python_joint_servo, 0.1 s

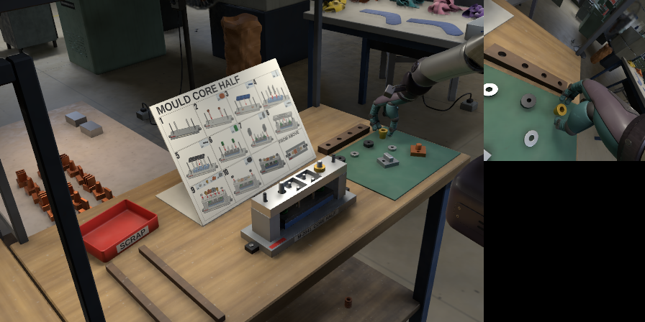R joints 40 98 38 27 -16 29 -43, 730 -317 30, 0 0 -100, 100 2 0, 37, tips 15 21 124, 24 72 126, 6 73 125, -10 40 66, -21 39 60. Torso joints 881. Base. Camera -212 664 702, 76 -41 -50, -50 -87 -6
arm.servo_j([0.695, 1.708, 0.667, 0.471, -0.283, 0.512, -0.744])
arm.gripper.move(0.037)
arm.move_thumb(0.015, 0.021, 0.124)
arm.move_index(0.024, 0.072, 0.126)
arm.move_middle(0.006, 0.073, 0.125)
arm.move_ring(-0.010, 0.040, 0.066)
arm.move_little(-0.021, 0.039, 0.060)
torso.move(0.881)
base.move(0.000, 0.000, 0.000)

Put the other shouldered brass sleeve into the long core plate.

arm.servo_j([0.692, 1.711, 0.667, 0.464, -0.283, 0.517, -0.744])
arm.move_thumb(0.015, 0.020, 0.124)
arm.move_little(-0.022, 0.039, 0.059)
